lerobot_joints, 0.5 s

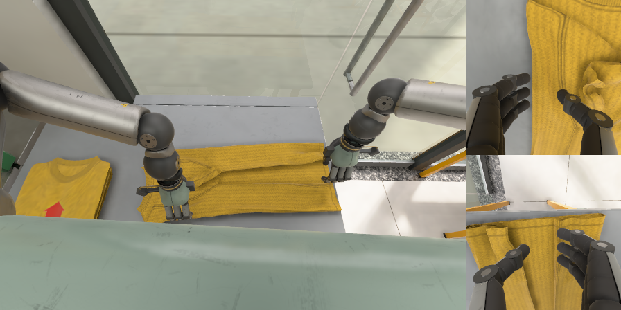R joints 85 57 -111 111 -70 -7 -43, 420 -305 68, -8 0 -100, -99 -10 8, 40, tips 0 -30 145, 23 28 147, 0 28 147, -23 28 147. L joints 83 39 -116 132 -69 -16 7, 276 167 67, -15 -1 -99, 98 12 -15, 39, tips 0 29 145, 23 -28 147, 0 -28 147, -23 -28 147. Torso joints 805. Base. Head 3 62. Camera 119 3 712, 47 2 -88, 5 -100 0
{"right_j1.pos": 84.9, "right_j2.pos": 56.6, "right_j3.pos": -110.7, "right_j4.pos": 110.5, "right_j5.pos": -70.3, "right_j6.pos": -7.5, "right_j7.pos": -43.0, "right_grip.pos": 32, "right_thumb_x.pos": 0.0, "right_thumb_y.pos": -29.8, "right_thumb_z.pos": 145.1, "right_index_x.pos": 23.0, "right_index_y.pos": 28.0, "right_index_z.pos": 146.7, "right_middle_x.pos": 0.0, "right_middle_y.pos": 28.2, "right_middle_z.pos": 146.6, "right_ring_x.pos": -23.0, "right_ring_y.pos": 28.0, "right_ring_z.pos": 146.8, "left_j1.pos": 82.7, "left_j2.pos": 39.1, "left_j3.pos": -116.4, "left_j4.pos": 132.3, "left_j5.pos": -69.4, "left_j6.pos": -16.2, "left_j7.pos": 6.8, "left_grip.pos": 31, "left_thumb_x.pos": 0.0, "left_thumb_y.pos": 29.4, "left_thumb_z.pos": 145.2, "left_index_x.pos": 23.0, "left_index_y.pos": -27.7, "left_index_z.pos": 146.8, "left_middle_x.pos": 0.0, "left_middle_y.pos": -27.7, "left_middle_z.pos": 146.8, "left_ring_x.pos": -23.0, "left_ring_y.pos": -27.7, "left_ring_z.pos": 146.7, "t1.pos": 805.2, "forward.pos": 0.0, "left.pos": 0.0, "turn_left.pos": 0.0, "pan.pos": 3.0, "tilt.pos": 62.0}

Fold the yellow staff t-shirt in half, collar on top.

{"right_j1.pos": 86.7, "right_j2.pos": 59.0, "right_j3.pos": -109.6, "right_j4.pos": 115.0, "right_j5.pos": -72.4, "right_j6.pos": -7.6, "right_j7.pos": -41.0, "right_grip.pos": 32, "right_thumb_x.pos": 0.0, "right_thumb_y.pos": -29.9, "right_thumb_z.pos": 145.1, "right_index_x.pos": 23.0, "right_index_y.pos": 28.1, "right_index_z.pos": 146.6, "right_middle_x.pos": 0.0, "right_middle_y.pos": 28.3, "right_middle_z.pos": 146.5, "right_ring_x.pos": -23.0, "right_ring_y.pos": 28.1, "right_ring_z.pos": 146.8, "left_j1.pos": 84.6, "left_j2.pos": 39.1, "left_j3.pos": -115.2, "left_j4.pos": 135.4, "left_j5.pos": -71.2, "left_j6.pos": -15.4, "left_j7.pos": 10.1, "left_grip.pos": 31, "left_thumb_x.pos": 0.0, "left_thumb_y.pos": 28.7, "left_thumb_z.pos": 145.1, "left_index_x.pos": 23.0, "left_index_y.pos": -27.0, "left_index_z.pos": 146.8, "left_middle_x.pos": 0.0, "left_middle_y.pos": -27.1, "left_middle_z.pos": 146.7, "left_ring_x.pos": -23.0, "left_ring_y.pos": -27.0, "left_ring_z.pos": 146.6, "t1.pos": 805.1, "forward.pos": -0.2, "left.pos": -0.1, "turn_left.pos": 0.0, "pan.pos": 2.9, "tilt.pos": 62.0}
